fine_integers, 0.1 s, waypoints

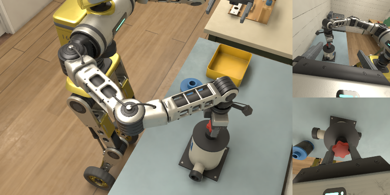R 539 -177 215, 1 0 -100, 33 -94 0, 44. L 463 103 475, -10 -94 -33, -99 14 -7, 110. Base. Camera 539 -800 1114, -23 57 -78, 93 38 0
53884,-17724,21536,-30934,-5292,-90,4371,46293,10320,47527,13093,-15769,10059,11000,0,0,0

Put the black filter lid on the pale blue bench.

53887,-17738,21544,-30908,-5443,-77,3385,46285,10244,47504,13092,-15770,10061,11000,-52,5,-2
